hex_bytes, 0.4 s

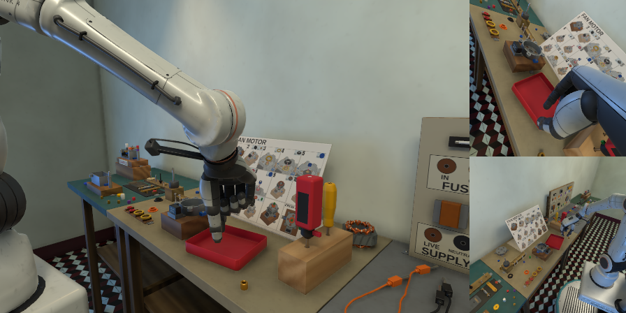R -38 266 589, -1 100 3, 15 -3 99, 8, tips 21 45 177, 22 88 178, 9 62 105, -14 57 94, -30 56 85. Base. Camera 366, 0 17 99, 100 1 0

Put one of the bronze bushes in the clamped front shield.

5705868C48097DAB5AF11800800800800800800800800800800800800800800800800800800
